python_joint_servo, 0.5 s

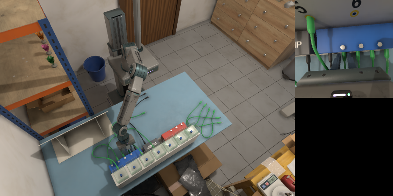R joints 15 62 -34 74 66 45 -75, 672 -346 44, 40 0 -92, 1 -100 0, 20. Torso joints 509. Base. Camera 1020 -444 1266, -45 29 -84, 52 85 2
arm.servo_j([0.255, 1.088, -0.593, 1.295, 1.145, 0.780, -1.306])
arm.gripper.move(0.020)
torso.move(0.509)
base.move(0.000, 0.000, 0.000)

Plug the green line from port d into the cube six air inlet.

arm.servo_j([0.262, 0.970, -0.591, 1.375, 1.083, 0.843, -1.402])
